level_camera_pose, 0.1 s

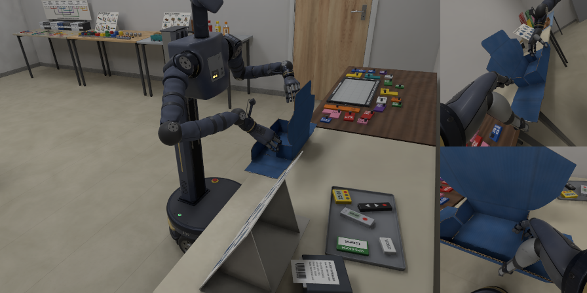R 180 737 1371, 22 81 54, 86 9 -50, 88, tips 16 -9 124, 22 94 126, 11 95 125, -18 101 120, -28 91 108. L 337 678 1720, 2 91 -42, -2 42 91, 96, tips 15 12 123, 21 -101 126, 4 -106 126, -13 -107 122, -28 -105 102. Base. Camera 1543, -3 48 88, 100 6 0
R545684593522581554586509450088t500500500i500500500m500500500r500500500l500500500 L584670680502591458498542591096t500500500i500500500m500500500r500500500l500500500 B500500500

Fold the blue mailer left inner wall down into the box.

R545688593519580557585515450086t499502501i499500500m492501500r506489501 L582677689503581441496559581096t500499500i500497499r500501500
